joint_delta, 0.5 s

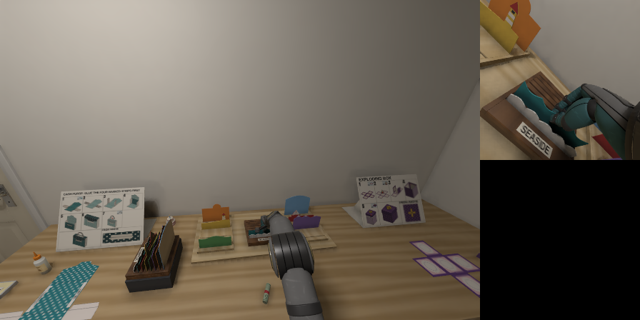R joints -5 48 -17 80 59 17 -53, 664 -45 77, 11 1 -99, 99 0 11, 0, tips 13 35 104, 18 44 105, 3 45 104. Torso joints 534. Base. Camera 32 149 744, 92 -10 -38, -11 -99 0

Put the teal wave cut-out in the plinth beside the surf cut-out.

R508506512499506491489501t501508497i499494498m500498499
